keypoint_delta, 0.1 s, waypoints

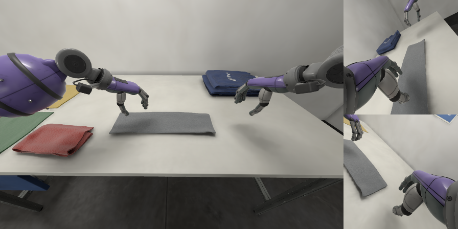R 264 242 335, -5 99 14, -38 -15 91, 50, tips 15 14 124, 21 79 125, 4 79 125, -13 80 122. L -141 275 359, 6 100 5, -85 8 -52, 59, tips 15 -10 124, 21 -84 125, 4 -84 125, -13 -84 122. Base. Head 0 40. Camera 1170, 0 64 76, 100 0 0

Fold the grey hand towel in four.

R517495501502500495494500501t500500500i500500500m500500500r500499500 L529508507495499507497503484t500500500i500500500m500500500r500499500 B500500500 E497500
